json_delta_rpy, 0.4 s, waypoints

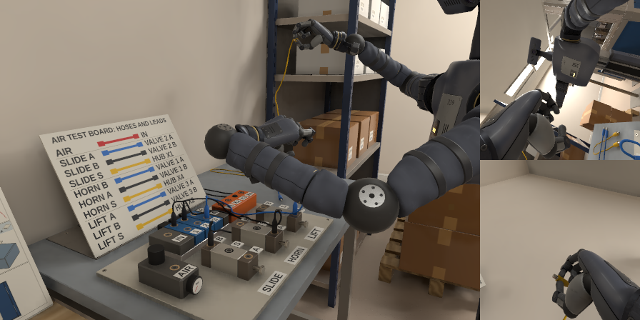R 512 -350 1339, 91 13 -40, 35 29 89, 0, tips 17 36 105, 19 56 107, 6 45 63, -10 42 56, -22 41 51. L 466 89 1055, -35 -77 -54, 76 10 -64, 12, tips 18 -28 107, 17 -67 108, 6 -44 74, -10 -41 66, -21 -39 59. Base. Camera 449 938 1251, 18 -95 -25, -98 -19 0

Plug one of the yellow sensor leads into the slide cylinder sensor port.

{"right": {"position": {"x": -14.4, "y": 0.4, "z": 76.7}, "rotation": {"roll": -4.3, "pitch": -5.7, "yaw": 7.2}, "thumb": {"thumb_x": 3.1, "thumb_y": 18.7, "thumb_z": -10.5}, "index": {"index_x": 3.8, "index_y": -18.8, "index_z": -13.3}, "middle": {"middle_x": 0.0, "middle_y": 0.0, "middle_z": -0.1}, "ring": {"ring_x": -0.1, "ring_y": 0.2, "ring_z": -0.4}, "little": {"little_x": 0.6, "little_y": -0.4, "little_z": 0.4}}, "left": {"position": {"x": -6.4, "y": -1.1, "z": 0.1}, "rotation": {"roll": -1.1, "pitch": 0.1, "yaw": -3.0}, "thumb": {"thumb_x": -0.2, "thumb_y": -0.2, "thumb_z": -0.5}, "index": {"index_x": -0.1, "index_y": 0.1, "index_z": 0.7}, "middle": {"middle_x": 0.0, "middle_y": -0.1, "middle_z": 0.0}, "ring": {"ring_x": 0.0, "ring_y": 0.0, "ring_z": 0.1}, "little": {"little_x": -0.4, "little_y": -0.1, "little_z": -0.8}}}
